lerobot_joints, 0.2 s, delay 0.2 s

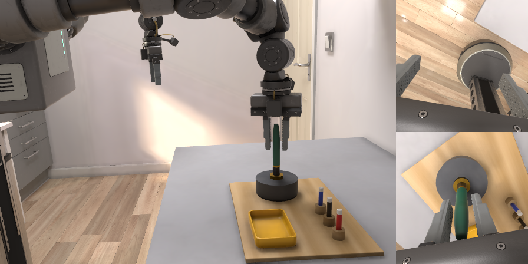R joints 97 12 -115 65 -72 16 83, 632 -172 133, 0 0 -100, 88 -48 0, 28. L joints 136 54 -132 135 -71 16 -10, 381 360 254, -1 0 -100, 9 -100 0, 110. Torso joints 759. Camera 337 -921 378, 14 96 -25, 99 -16 -6
{"right_j1.pos": 97.0, "right_j2.pos": 11.8, "right_j3.pos": -114.6, "right_j4.pos": 64.8, "right_j5.pos": -71.5, "right_j6.pos": 15.9, "right_j7.pos": 82.5, "right_grip.pos": 25, "left_j1.pos": 135.7, "left_j2.pos": 53.9, "left_j3.pos": -131.6, "left_j4.pos": 135.2, "left_j5.pos": -70.5, "left_j6.pos": 16.3, "left_j7.pos": -10.3, "left_grip.pos": 100, "t1.pos": 759.3}

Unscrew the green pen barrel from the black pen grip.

{"right_j1.pos": 96.8, "right_j2.pos": 11.7, "right_j3.pos": -114.1, "right_j4.pos": 64.8, "right_j5.pos": -72.0, "right_j6.pos": 15.5, "right_j7.pos": 107.7, "right_grip.pos": 2, "left_j1.pos": 135.7, "left_j2.pos": 53.8, "left_j3.pos": -131.6, "left_j4.pos": 135.2, "left_j5.pos": -70.5, "left_j6.pos": 16.3, "left_j7.pos": -10.3, "left_grip.pos": 100, "t1.pos": 759.0}
